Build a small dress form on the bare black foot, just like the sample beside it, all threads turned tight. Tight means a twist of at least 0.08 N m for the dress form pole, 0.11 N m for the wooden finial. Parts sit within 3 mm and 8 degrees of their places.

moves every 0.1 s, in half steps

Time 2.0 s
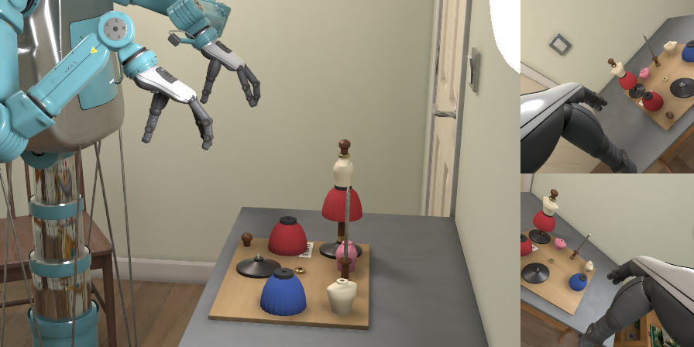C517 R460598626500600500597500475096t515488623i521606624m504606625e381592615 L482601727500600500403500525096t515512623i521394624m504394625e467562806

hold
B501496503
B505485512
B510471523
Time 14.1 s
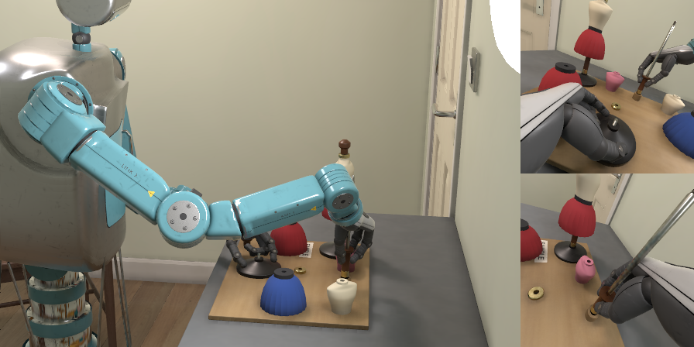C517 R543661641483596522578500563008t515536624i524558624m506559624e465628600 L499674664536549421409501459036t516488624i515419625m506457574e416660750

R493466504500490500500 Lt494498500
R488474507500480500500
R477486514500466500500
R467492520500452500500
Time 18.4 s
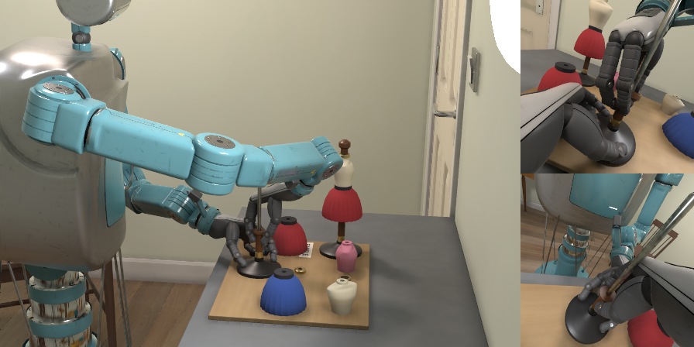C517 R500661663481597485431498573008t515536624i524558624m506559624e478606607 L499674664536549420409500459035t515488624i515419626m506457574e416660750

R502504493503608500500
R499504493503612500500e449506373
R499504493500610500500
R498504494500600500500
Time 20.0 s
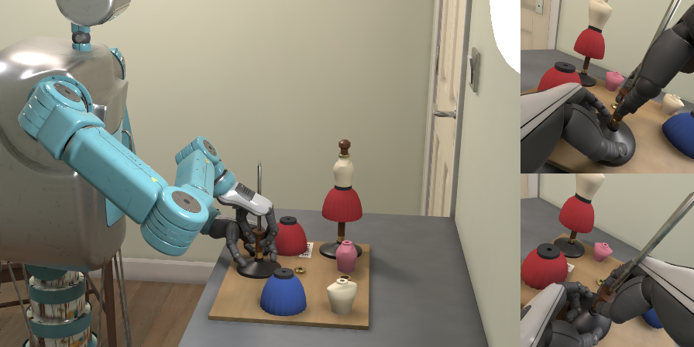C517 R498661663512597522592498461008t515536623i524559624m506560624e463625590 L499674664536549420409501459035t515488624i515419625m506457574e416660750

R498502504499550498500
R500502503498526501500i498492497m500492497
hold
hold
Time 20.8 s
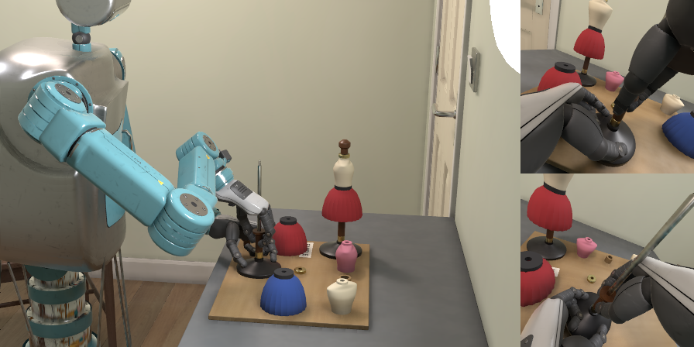C517 R498661663516597518583497444010t514535624i524560625m507560625e464628597 L499674664536549420409501459035t515488624i515419625m506457574e416660750

R503504497500444500500t500498500i500501500m500502500e492468434
R503502497500420500500t500498500i500502500m500503500
R505502496500402500500t500498500 Li499501501
R506500498500392500500e472434406
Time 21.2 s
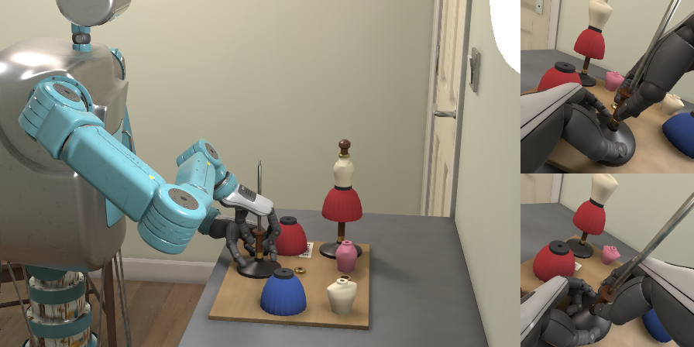C517 R498662663507597523599497484014t514533624i524562625m507563625e461620580 L499674664536549420409501459035t515488624i515419625m506457574e416660750

R506500498501390502500t500498500 Lt495498500
R506500501501392502500t500497500i500501500e500422456
R507498502501406502500
R507498502502420499500 Li499501499
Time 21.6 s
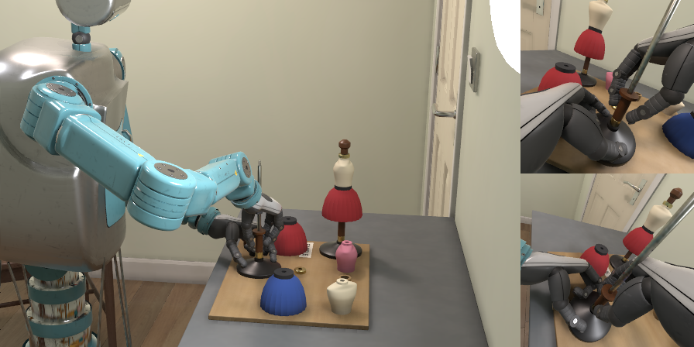C517 R498662662487597520578498563018t514530624i524563625m507564625e460605570 L499674664536549421409501459035t515488625i515419626m506457574e416660750

R507498502502426499500i500501500m500501500
R504500502500426500500t501499501 Li499500499
R503500503500424500500e532496539
R504500505501422502500 Lt495498500
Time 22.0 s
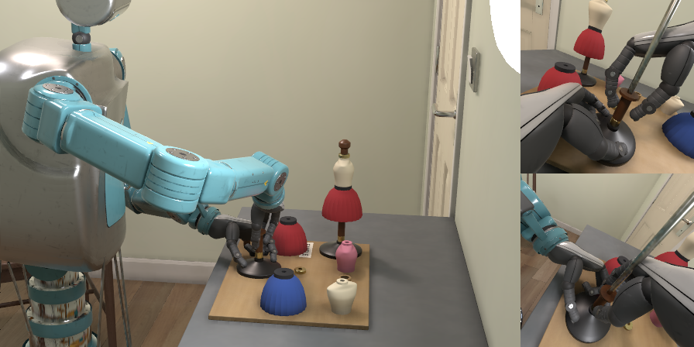C517 R499662662479597511535498593021t515529624i524564625m507565625e465602575 L499674664536549420409501460035t515488625i515419625m506457574e416660750

R504500505501410502500i500501501
R499500506500396500500
R501498507500388500500m500500501e550504617
R501500507500388500500 Lt496499499
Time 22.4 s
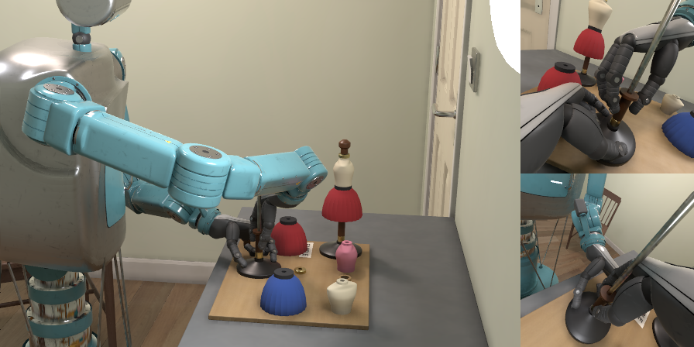C517 R499662662476597497476497597021t515529625i524565626m507565625e474605593 L499674664535549420408501460035t515487625i515419625m506457574e416660750

R499500506500394500500
R498502504499402498500
R500500503497426500500
R501500502497452500500e506486557
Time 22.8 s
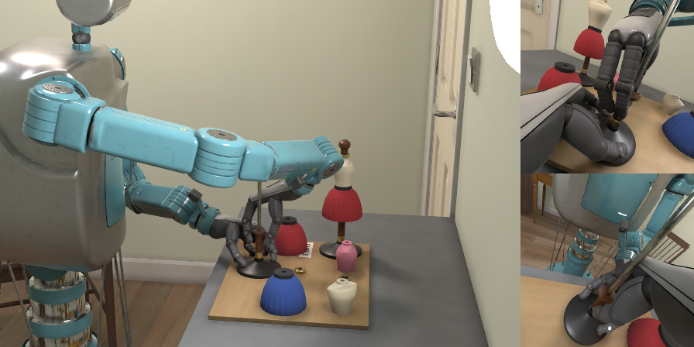C517 R499662663484597482415496553021t515529625i524565626m507565626e479604616 L499674664536549420409501460035t516488624i515419625m506457574e416660750

R502502499499476498500
R502502499499490498500
hold
hold
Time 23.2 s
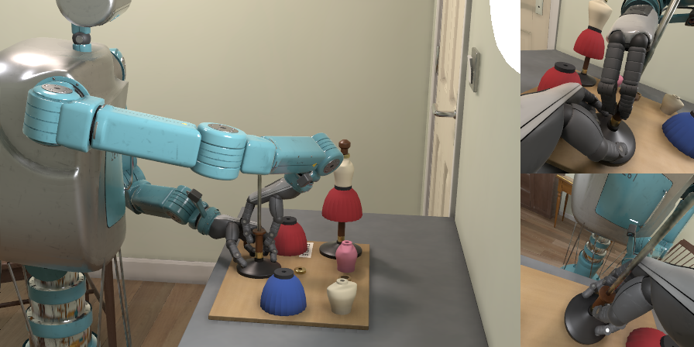C517 R500662663487597480410497543021t515529625i524565626m507565626e480602620 L499674664536549421409501460035t516488624i515419625m506457574e416660750

Lt496499500
hold
R502502499
hold
R502502499
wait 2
R498498501494498499500t500506500i500494500m500494500 Li499500501
R497498503490498498500
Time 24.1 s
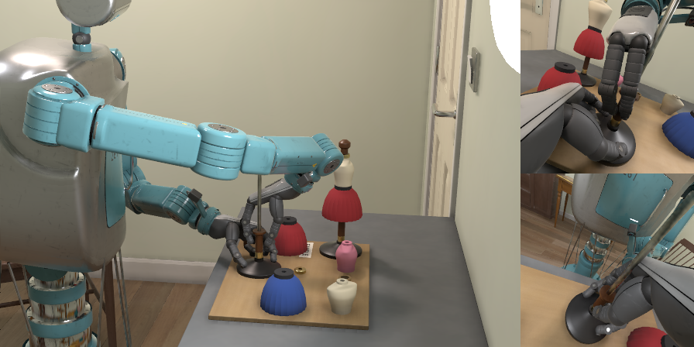C517 R500662663487597479410497543021t515529625i524565626m507565626e480602620 L499674664536549420409501460035t516488624i515419625m506457574e416660750

R498498501t500506500i500493500m500494500
Rt500501499i500493499m500494499
Ri500493499m500499499
Rt501508498i499497499m500497498 Lt496499500i499499499
Rt501515496i498496498m499495497
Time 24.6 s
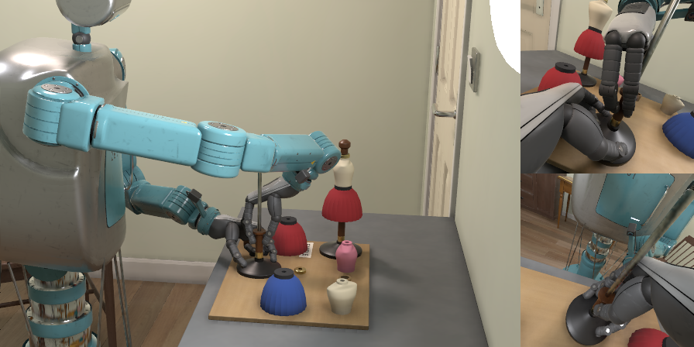C517 R499661663488596475409500542011t515532624i525557626m507558626e480602621 L499674664536549421409501459035t516488624i515419626m506457574e416660750

R502500499500502500500t502519494i498493497m499492497
R502500499500514500500t502515495i498493497m499493497
R503500500500530500500
R502500499500556500500
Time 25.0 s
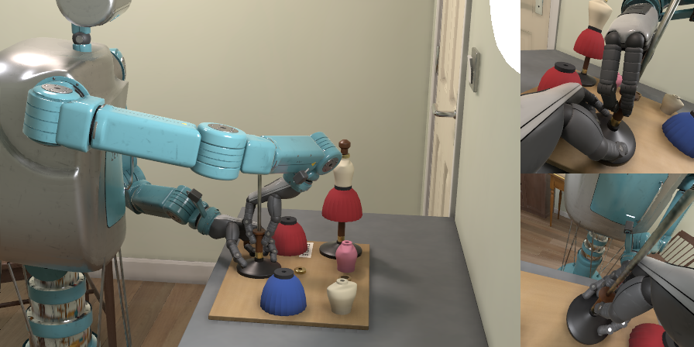C517 R499661663487596476412500548008t515535624i524557625m506558625e480602618 L499674664536549420409501460035t516488624i515419625m506457574e416660750

R503500497500582500500t502512497i499495499m500494498e490506410
R503500495501600502500
R503500495501608502500t502513496i499494498
R502502496501610502500t502515495i499493497m500493497e456500375
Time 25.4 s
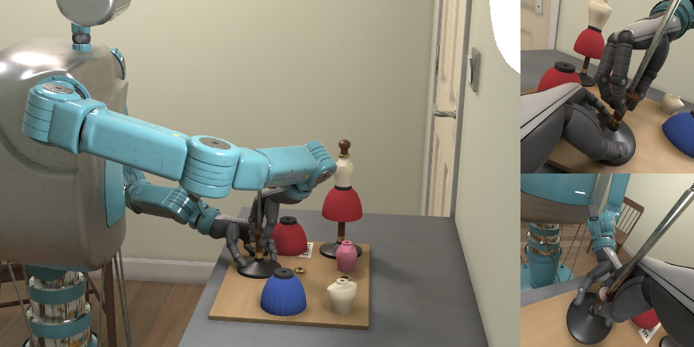C517 R499661663476596487455500589009t515534625i524557626m506558626e475604596 L499674664536549420408501460035t516488624i515419625m506457574e416660750

R501502494500610500500t502516495i498492497 Lt496499500
R501500494500600500500t502517494
R499502496502588499500m500492496
R499502496503580500500 Lt496500500
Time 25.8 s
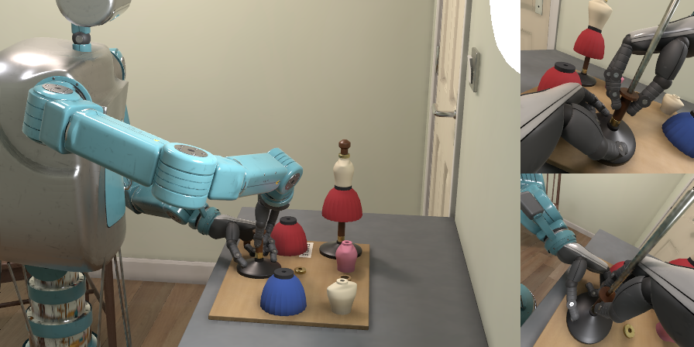C517 R499662662475596509534500594008t515535624i524557625m506558626e467601577 L499674664536549420409501460035t516487625i515419625m506457574e416660750

R497502497501574502500
R496502498501570502500 Li498500500
R497502500501572502500
R497502500501578502500
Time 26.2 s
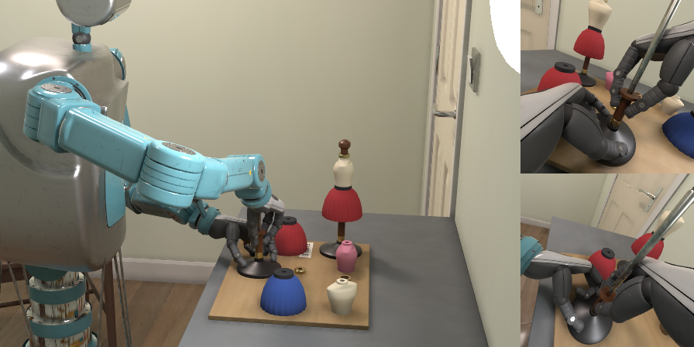C517 R499662662482596519572500569008t514535624i524557625m507559626e462599570 L499674664536549420409501460035t516488625i515419625m506457574e416660750

R497502500501586502500
R497502500500594500500
R496502501500604500500
R497500503500608500500e531560581
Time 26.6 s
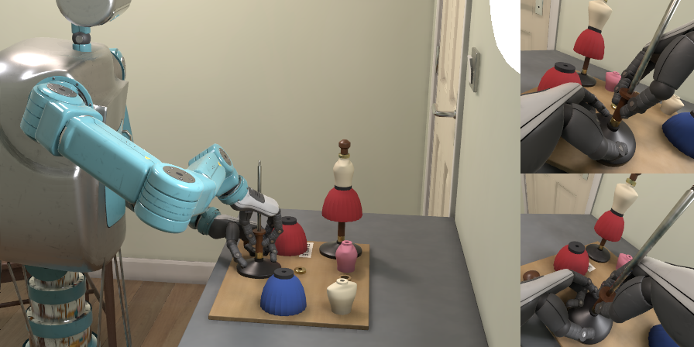C517 R499662662499596527600500505008t514535624i524557625m507559626e462611575 L499674664536549421409501460035t516488625i515419625m506457574e416660750

R497500503500604500500
R497500503500586500500
R498500501500560500500e518530568
R498500501498536501500
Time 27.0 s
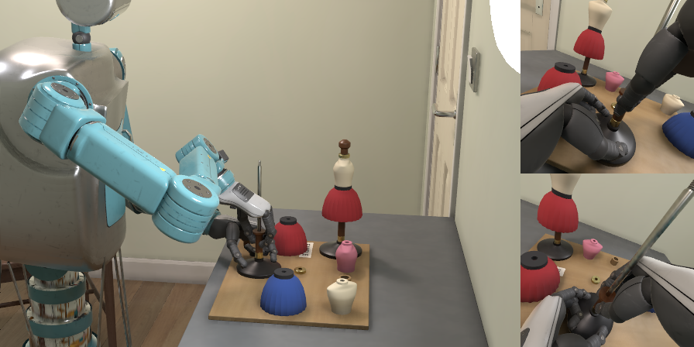C517 R499662663514596525587500450008t514535624i524557625m507559626e467620592 L499674664536549421409501459035t516488625i515419625m506457574e416660750

Rt504516495m499491496
hold
Li499499500
hold
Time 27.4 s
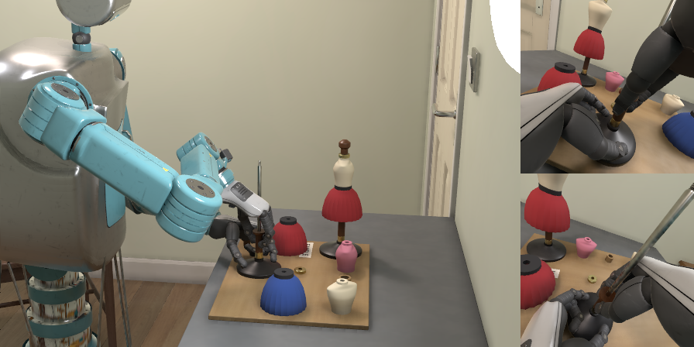C517 R499662663516596522581500441008t514535624i524557625m507559626e468621594 L499674664536549421409501459035t516488625i515419625m506457574e416660750

Rt503512496i499494498m499493497 Lt497500499
Rt501504499i500498499m500498499
R501500502500498500500t500499500i500501500m500501500
R503500500500486500500t500499500
R502500499500470500500t500498500i499502500m500502500
R503500497500444500500t500498500i500502500m500502500 Li499499501
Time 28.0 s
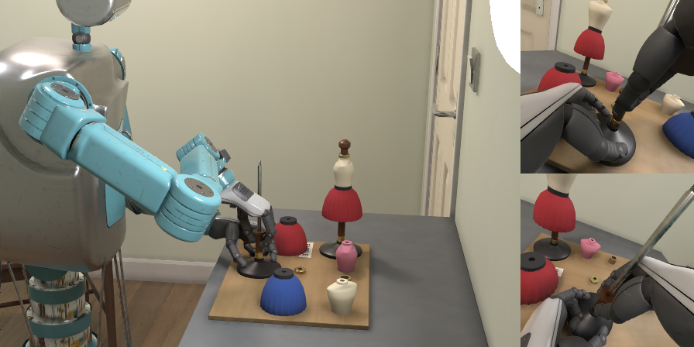C517 R499661663514596524587500450012t514533625i524559626m506561626e467620591 L499674664536549421409501459035t516488624i515419625m506457574e415660750

R506502498500420500500t500495500i500506500m500505500e477454415
R506502498500402500500t501496500m500505500 Lt496499500
R504502499500394500500i500503500m500502500
R504500499501398502500e480438441 Li498498499
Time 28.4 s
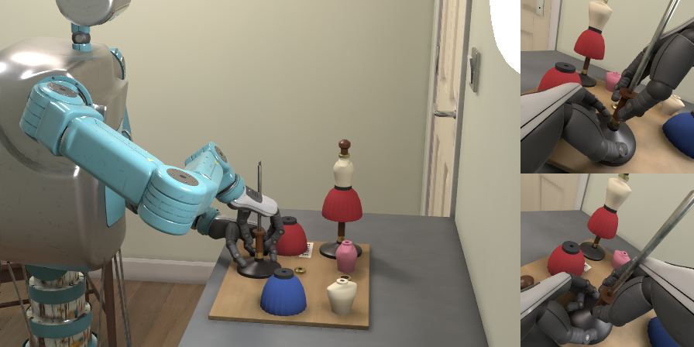C517 R499662663497596526599500513022t515529625i524565626m506566626e462610575 L499674664536549421409502459035t516488624i515419626m506457574e415660750

R504500499501404502500e499428467
R507498499501414502500 Lt496499500
R507498499503426500500
R508498501503434500500
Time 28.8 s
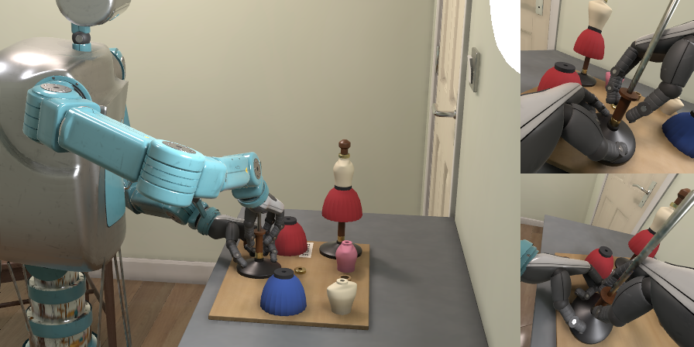C517 R499662663482596520577501564021t515529624i524565626m506565626e463597571 L499674664536549421409501459035t516488624i515418625m506457574e416660750

R507500502500434500500 Li499499500
R505500503500428500500e518530532
R501502504500422500500
R500502503501414502500
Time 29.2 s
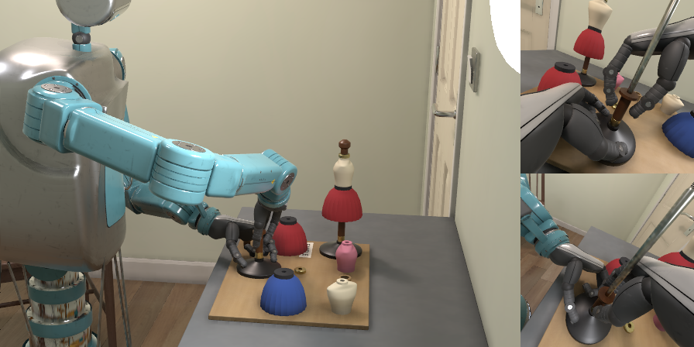C517 R500662662475596510537500593021t515529624i524565626m506565626e467600578 L499674664536549421409501460035t516487624i515418625m506457574e416660750

R499500506500402500500
R499500506500392500500 Lt496500501
R499500506500388500500
R498500504500390500500 Lt496500500i499500499
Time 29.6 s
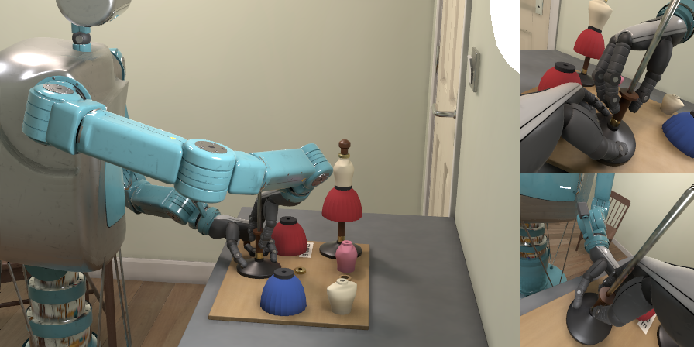C517 R499662663475596489458499591021t515529624i524565626m506565626e476604598 L499674664536549421409501460035t516488625i515418626m506457574e416660750

R498500504500396500500e527480623 Lt497501500
R498500501497410500500 Lt499496499i500505500m500500499
R500500500497436497500 Lt499491499i500510500m500500497
R500502500499462498500 Lt499488498i500512499
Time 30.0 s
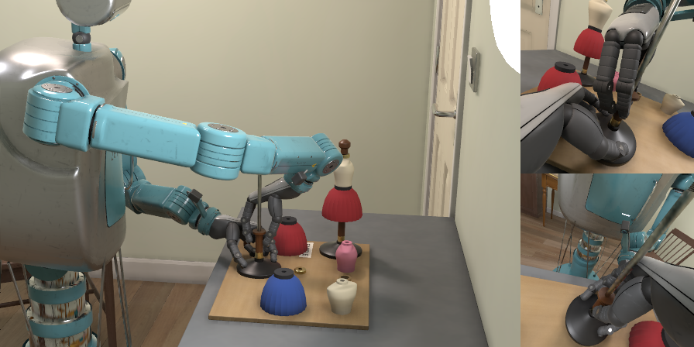C517 R499661663486596477413499549021t515529624i524565626m506565626e480602619 L499674664536549421409501460035t517488625i516419625m506457573e416660750

Lt499490499i500509499m500500497
Lt498494499i500506499m500500497
R502500499499500498500 Lt497497500i499504500m500500497
Lt497499500i499503500m500500497
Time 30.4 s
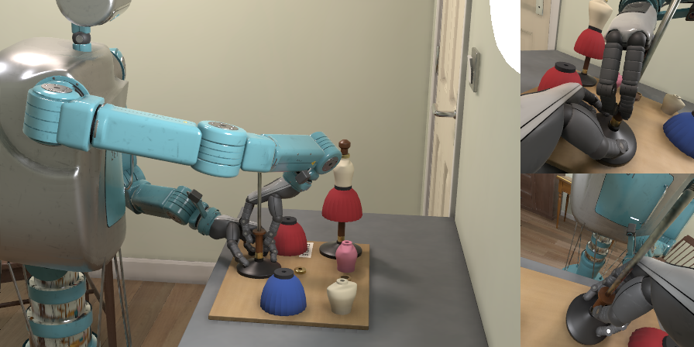C517 R499661663488596476410499543021t515529624i524565626m506565626e480601621 L499674664536549421409501459032t518485624i516420625m506456570e416660750

Rt500503500i500497500m500497500 Lt497500500i499502500
R500500500500498500500t500506500i500494500m500494500 Lt497501500i499501500m500499500
Rt500506500i500494500 Lm500500502
Rt500505500i500494500m500494500 Lm500500503
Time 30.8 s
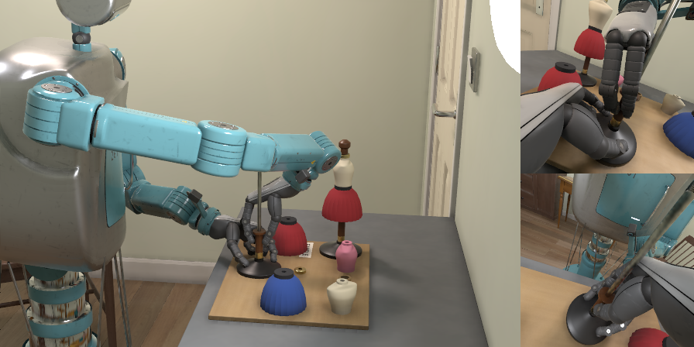C517 R499661663488596475409500542012t515533625i524560626m506560626e480601621 L499674664536549421409501459032t518485624i516420625m506456568e416660750

Rt500500499i500494500m500494500 Li499500500
Rt500503499i500498499m500498499 Lt497502500m500500502
Rt501510497i499496498m500497497 Lm500500502
Rt501516495i498494497m500495496
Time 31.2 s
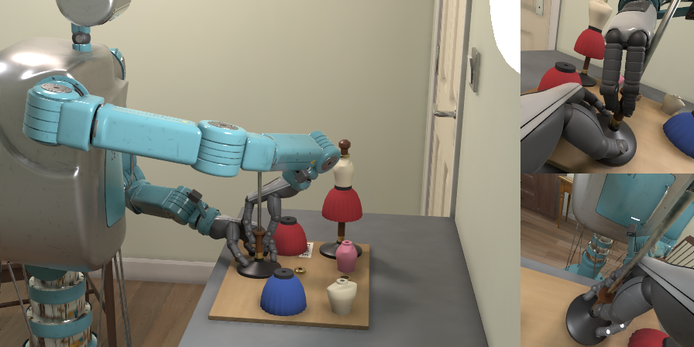C517 R499661663488596475409500542010t515533625i524557626m507558626e480601621 L499674664536549421409501459032t518485624i516420625m506456571e416660750

Rt502518494i498493497m499493496
R502500499500510500500m499492497 Lm500500501
R502500499500526500500
R502500499500552500500e499500446
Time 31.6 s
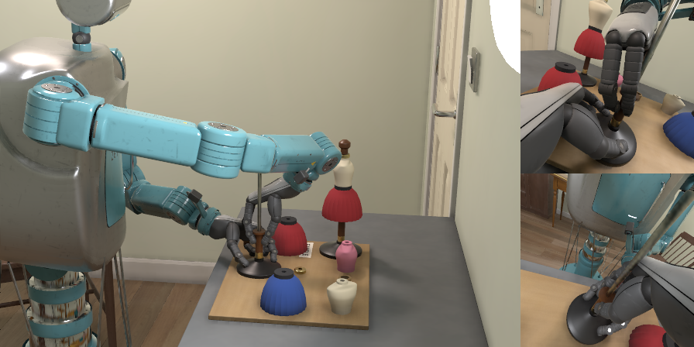C517 R499661663487596476411500546008t515534624i524557625m506558625e480602618 L499674664536549421409501459032t518485624i516420625m506456572e416660750

R503500497500578500500
R505500496500596500500
R503500495501606502500e470504376
R503502495501610502500
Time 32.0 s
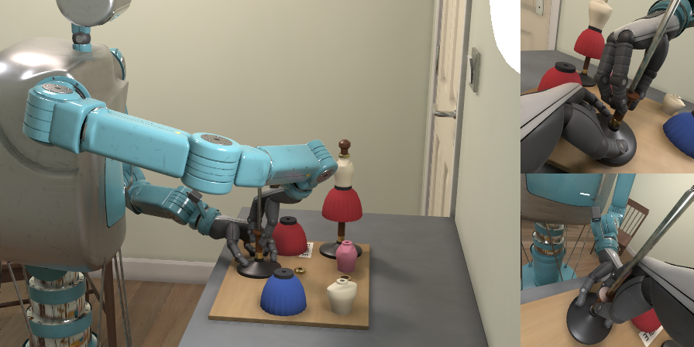C517 R499661663477596486451501587008t515534624i524557625m506558625e476603598 L499674664536549421409501459032t518485624i516420625m506456573e416660750

R501500494500612500500
R501500494500602500500e455478402
R499502496502590499500e465464430
R499502496500580500500
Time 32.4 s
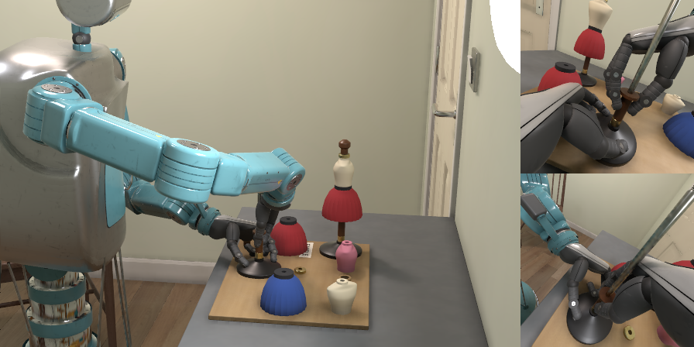C517 R499662662474596508531501595008t515534624i524557625m506558625e468598578 L499674664536549421409501459032t518485624i516420625m506456573e416660750

R499500496501570502500e484456469
R499502498501562502500
R497502500501558502500e493486488
R496502498501560502500
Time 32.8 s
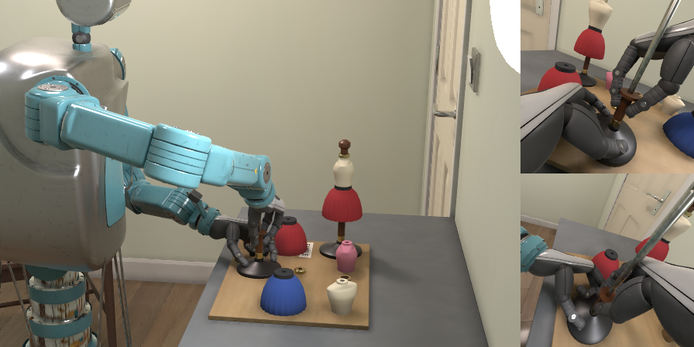C517 R499662662481596519570500571008t515535624i524557625m506558626e465592572 L499674664536549421409501459032t518485624i516420625m506456573e416660750

R496502498500570500500
R497502500500582500500
R497502500500592500500e506556523
R497502500500604500500
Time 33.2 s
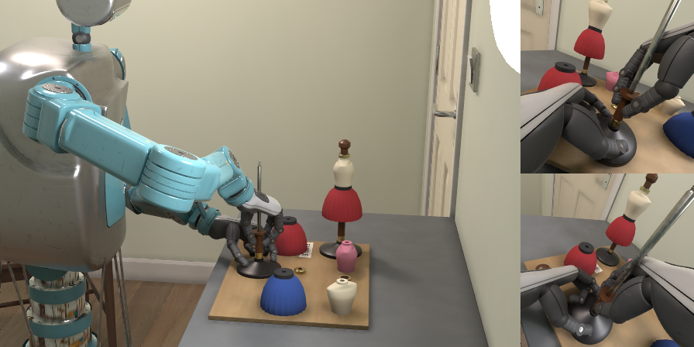C517 R499662662491596526595500532008t515535624i524557625m506558626e463602573 L499674664536549421409501459032t518485624i516420625m506456573e416660750

R497500503500608500500
R497500503500604500500e535556593
R497500503500586500500
R498500501499560498500
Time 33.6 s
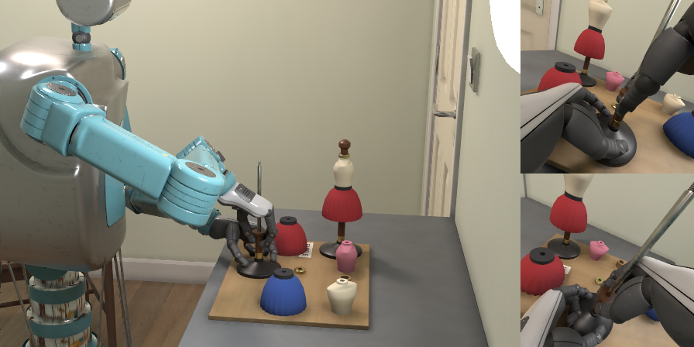C517 R499662663511596526592500461008t515535624i524557625m506558626e470613589 L499674664536549421409501459032t518485624i516420625m506456573e416660750

R498500501498534501500
R500500500498516501500
hold
hold
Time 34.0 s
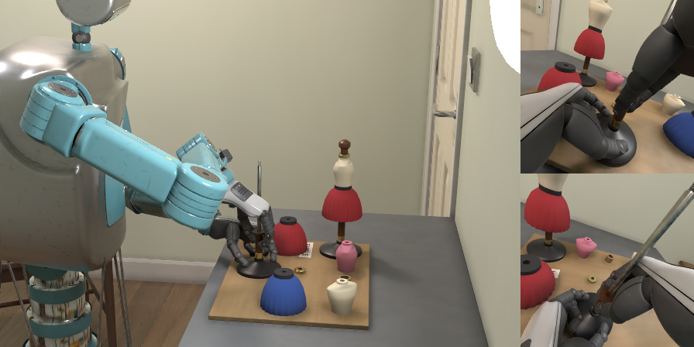C517 R499662663516596522581500441008t515535624i524557625m506558626e471615594 L499674664536549421409501459032t518485624i516420625m506456573e416660750

Rt502512497i499494499m500493497
R500500500500496500500t501504499i500498499m500498499
R500500500500486500500t500499500i500501500m500501500
R503500500500470500500e497480468
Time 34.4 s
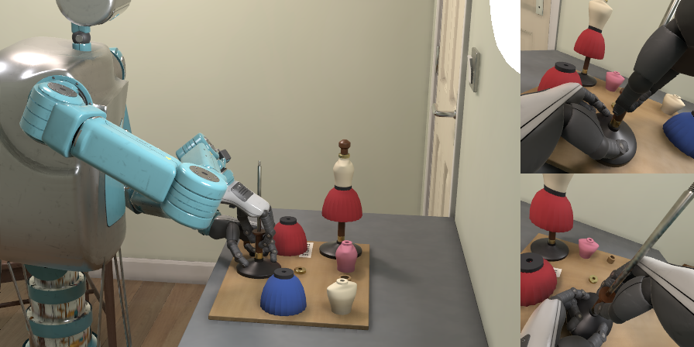C517 R499662663515596523585500447011t515533624i524559625m506560626e470615593 L499674664536549421409501459032t518485624i516420625m506456573e416660750

R504502499500444500500t500498500i500502500m500502500
R504502499500420500500t500498500i500502500m500502500e476454418
R505500496500402500500t500496500i500505500m500505500
R504500499500394503500t500496500
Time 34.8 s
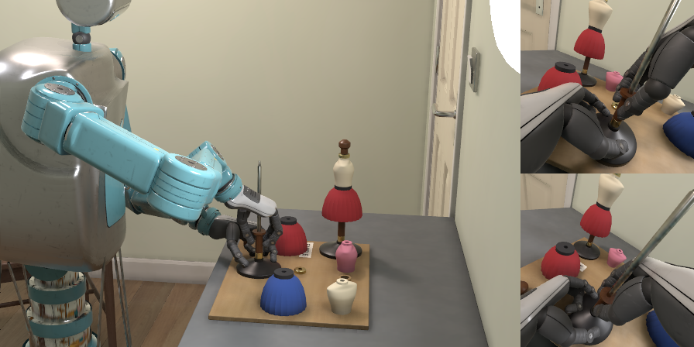C517 R499662663499596527600500504018t515530624i524562625m506564626e466606578 L499674664536549421409501459032t518485624i516420625m506456573e416660750

R504502499500396503500t500498500i500503500e477438444
R506500501501404502500i500502500e497426474
R506498501503418500500m500500499
R506496501503434500500e519432513
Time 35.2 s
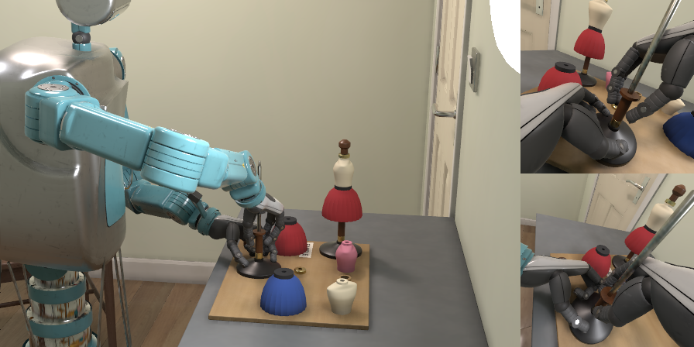C517 R498662663482596521577501563021t515529624i524565625m506565625e464593572 L499674664536549421409501459032t518485624i516420625m506456573e416660750

R506498501503444500500
R507500499500450500500e515482518
R506500501499446498500e506532511
R503502503500434500500e504572515
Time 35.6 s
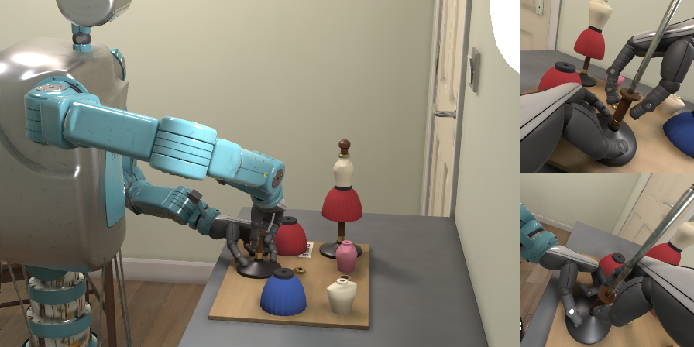C517 R500662662476596512548500588021t515529624i524565625m506565625e468589575 L499674664536549421409501459032t518485624i516420625m506456573e416660750

R501500504501424502500
R498500504501414502500
R499500506500402500500
R499500506500392500500
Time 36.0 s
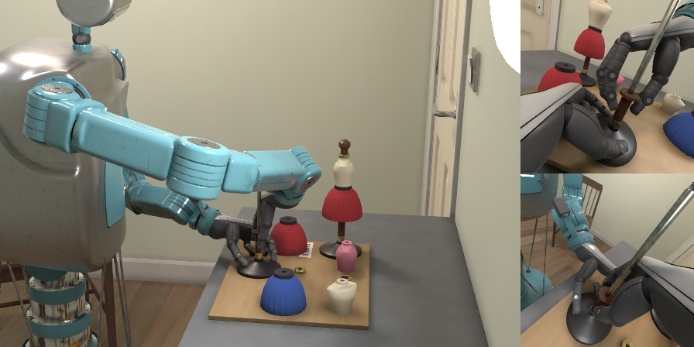C517 R499662663473596496485500599021t515529624i524565625m506565625e473600586 L499674664536549421409501459033t518485624i516420625m506456573e416661750

R499500506500388500500e541506625
R498500504500390500500
R497500503499396498500e524488623
R497502503499412498500
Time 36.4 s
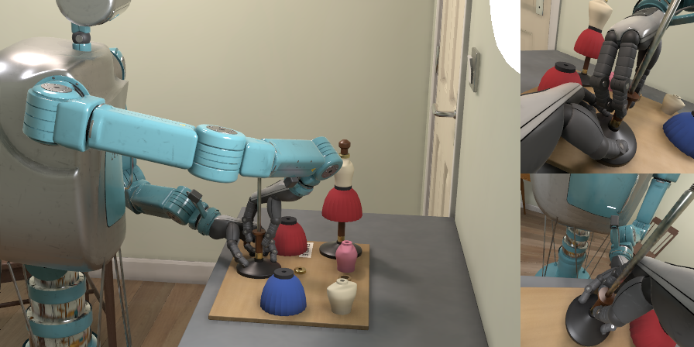C517 R499661663482596480421499562021t515529624i524565625m506565625e479601611 L499674664536549421409501459033t518486624i516420625m506456573e416660750

R500500500497438497500
R502502499497464500500
R502500499497484500500
hold
